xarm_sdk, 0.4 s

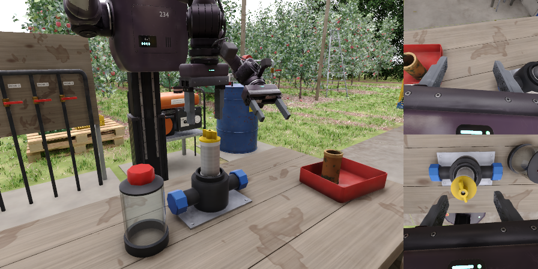R 550 -19 247, 1 0 -100, 19 -98 1, 74. L 530 223 218, 82 -15 -56, -18 -98 0, 76. Base. Camera 1039 -282 362, -85 44 -28, 46 89 -2
right.set_servo_cartesian([550.2, -19.0, 246.7, 179.7, -0.3, 10.9])
right.set_gripper_position(575)
left.set_servo_cartesian([529.9, 222.6, 218.1, -180.0, -56.0, -10.3])
left.set_gripper_position(584)
base.move(0.0, 0.0, 0.0)

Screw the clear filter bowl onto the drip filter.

right.set_servo_cartesian([572.5, -94.0, 252.4, 179.6, 0.2, 27.9])
left.set_servo_cartesian([530.4, 221.4, 218.1, -179.8, -56.0, -10.4])
base.move(-0.1, -0.1, 0.0)
